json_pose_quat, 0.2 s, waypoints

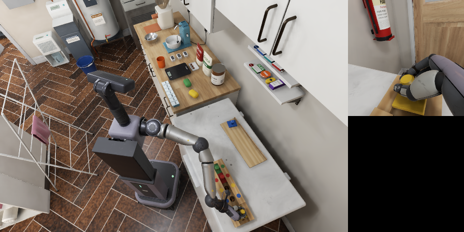R -249 -696 85, 41 -70 -58, -86 -51 0, 1, tips 14 30 104, 14 51 104, 6 38 52, -9 36 47. Base. Camera -449 -487 1267, 54 20 -82, 18 -98 -12
{"arm": {"position": [-0.249, -0.696, 0.085], "rotation": [0.229, 0.772, -0.440, 0.397], "gripper": 0.001, "thumb": [0.014, 0.030, 0.104], "index": [0.014, 0.051, 0.104], "middle": [0.006, 0.038, 0.052], "ring": [-0.009, 0.036, 0.047]}, "base": [0.000, 0.000, 0.000]}

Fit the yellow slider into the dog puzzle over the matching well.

{"arm": {"position": [-0.248, -0.699, 0.075], "rotation": [0.230, 0.772, -0.440, 0.397], "gripper": 0.000, "thumb": [0.013, 0.037, 0.102], "index": [0.014, 0.046, 0.104], "middle": [0.006, 0.037, 0.053]}}
